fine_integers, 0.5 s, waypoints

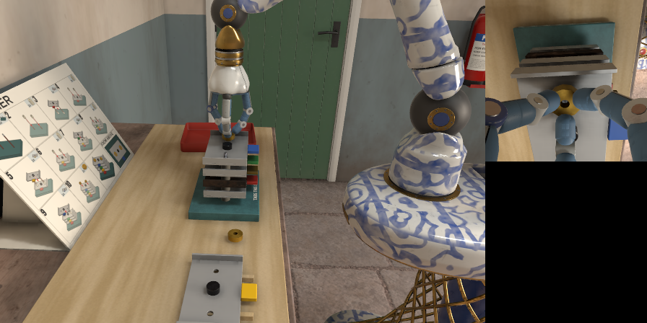R 497 -45 163, 0 0 -100, -84 54 0, 15, tips 0 -15 145, 14 7 145, -14 7 145. Base. Camera 440 759 487, 3 -89 -45, -100 -4 2
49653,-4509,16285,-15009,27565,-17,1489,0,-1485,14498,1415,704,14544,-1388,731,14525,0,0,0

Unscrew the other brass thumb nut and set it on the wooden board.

49767,-4514,16546,-3628,31194,-10,3352,0,-2431,14663,2180,1225,14644,-2074,1195,14667,54,-43,10
